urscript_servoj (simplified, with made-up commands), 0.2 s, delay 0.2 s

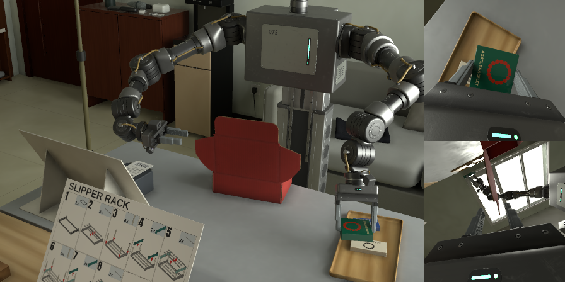R joints 63 43 -83 65 -30 73 48, 563 -205 958, -14 99 0, -98 -14 15, 45. L joints 88 41 -113 76 -51 -19 -34, 673 424 850, 42 17 -89, 37 -93 0, 84. Torso joints 743. Base. Camera 2063 701 1684, -82 -43 -39, -47 88 1
right: servoj([1.0958, 0.7552, -1.4453, 1.1413, -0.5193, 1.2813, 0.8458])
right: rq_move(150)
left: servoj([1.5275, 0.7195, -1.9698, 1.3210, -0.8895, -0.3283, -0.5981])
left: rq_move(60)
set_torso([0.743])
set_base([0.000, 0.000, 0.0000])

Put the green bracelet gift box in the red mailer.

right: servoj([1.0967, 0.7578, -1.4410, 1.1467, -0.5220, 1.2782, 0.8489])
left: servoj([1.6033, 0.7370, -1.9756, 1.8114, -1.1775, -0.5372, -0.0342])
left: rq_move(65)
set_torso([0.740])
set_base([0.000, 0.000, -0.0001])
